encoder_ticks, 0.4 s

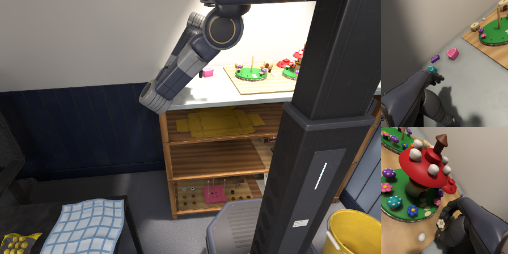R joints 72 72 -83 63 97 -61 -47, 540 -450 898, 0 0 -100, 87 50 0, 32, tips 15 23 125, 24 70 125, 7 70 125, -10 40 66, -21 39 60. L joints 71 46 -73 130 36 -98 32, 407 233 975, 0 0 -100, -100 0 0, 96, tips 15 12 123, 21 -106 124, 4 -106 125, -13 -107 122, -28 -104 102. Torso joints 584. Base. Camera -532 367 1303, 83 -8 -55, -11 -99 -3
2870,2870,1102,2768,3154,1358,1513,32,15,23,125,24,70,125,7,70,125,-10,40,66,-21,39,60,2856,2568,1220,3530,2459,936,2413,96,15,12,123,21,-106,124,4,-106,125,-13,-107,122,-28,-104,102,584,0,0,2048

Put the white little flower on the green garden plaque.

2868,2862,1101,2763,3152,1363,1506,30,15,26,125,24,69,125,7,67,125,-10,40,66,-21,39,59,2855,2568,1220,3530,2459,936,2413,96,15,12,123,21,-106,124,4,-106,125,-13,-107,122,-28,-104,102,584,0,0,2048
